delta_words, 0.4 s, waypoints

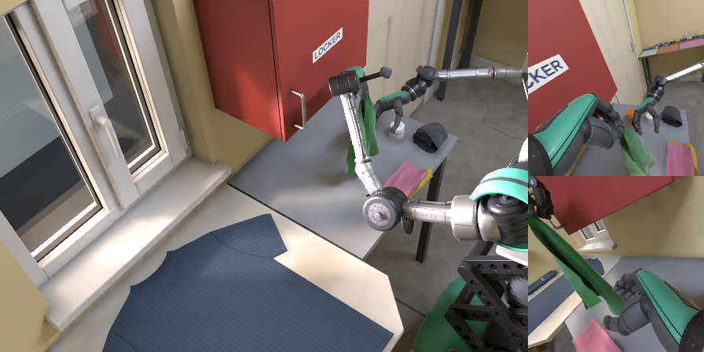R 265 1228 1310, -27 47 -84, -95 0 31, 46, tips 15 16 125, 21 77 125, 4 77 126, -12 79 121, -27 80 109. L 188 1026 1234, 31 93 20, 2 20 -98, 0, tips 15 -42 122, 21 -55 125, 4 -56 124, -12 -52 122, -28 -54 109. Base. Camera 2169, -7 73 68, 100 9 0

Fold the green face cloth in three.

R left 3 near 3 tipnear 2 ccw 1 close 4t500505499i500498500m500498500r500497500l500499500 L left 1 up 1 tipaway 0t502497499i500503498m500500500r500500500l500500500 B500500500
